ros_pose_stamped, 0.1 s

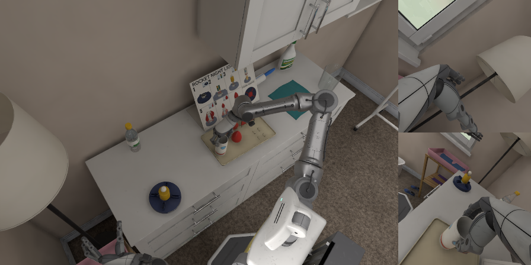R 526 -281 115, 0 0 -100, 33 95 0, 51, tips 13 17 134, 26 85 135, 7 84 135, -11 43 70. L 545 405 320, 94 -35 5, -34 -94 -3, 104, tips 9 10 133, 25 -112 135, 7 -113 135, -11 -113 131. Base. Camera 139 393 1333, 35 -43 -83, -76 -65 2
right_pose: {position: {x: 0.5262, y: -0.2809, z: 0.1149}, orientation: {x: -0.166, y: -0.986, z: 0.000, w: 0.002}}
right_gripper: {position: 0.0512}
right_thumb: {thumb_x: 0.0131, thumb_y: 0.0170, thumb_z: 0.1338}
right_index: {index_x: 0.0258, index_y: 0.0846, index_z: 0.1351}
right_middle: {middle_x: 0.0066, middle_y: 0.0841, middle_z: 0.1350}
right_ring: {ring_x: -0.0107, ring_y: 0.0433, ring_z: 0.0701}
left_pose: {position: {x: 0.5453, y: 0.4053, z: 0.3199}, orientation: {x: 0.676, y: -0.132, z: 0.715, w: 0.116}}
left_gripper: {position: 0.1037}
left_thumb: {thumb_x: 0.0088, thumb_y: 0.0099, thumb_z: 0.1331}
left_index: {index_x: 0.0249, index_y: -0.1125, index_z: 0.1348}
left_middle: {middle_x: 0.0065, middle_y: -0.1125, middle_z: 0.1353}
left_ring: {ring_x: -0.0114, ring_y: -0.1132, ring_z: 0.1313}
base: {forward: 0.0000, left: 0.0000, turn_left: 0.000}

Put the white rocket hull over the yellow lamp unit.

right_pose: {position: {x: 0.5264, y: -0.2814, z: 0.1191}, orientation: {x: -0.166, y: -0.986, z: 0.000, w: 0.002}}
right_gripper: {position: 0.0351}
right_thumb: {thumb_x: 0.0168, thumb_y: 0.0590, thumb_z: 0.1208}
right_index: {index_x: 0.0236, index_y: 0.0637, index_z: 0.1309}
right_middle: {middle_x: 0.0066, middle_y: 0.0658, middle_z: 0.1293}
right_ring: {ring_x: -0.0107, ring_y: 0.0433, ring_z: 0.0671}
left_pose: {position: {x: 0.5454, y: 0.4052, z: 0.3198}, orientation: {x: 0.676, y: -0.132, z: 0.715, w: 0.116}}
base: {forward: 0.0000, left: 0.0001, turn_left: 0.000}
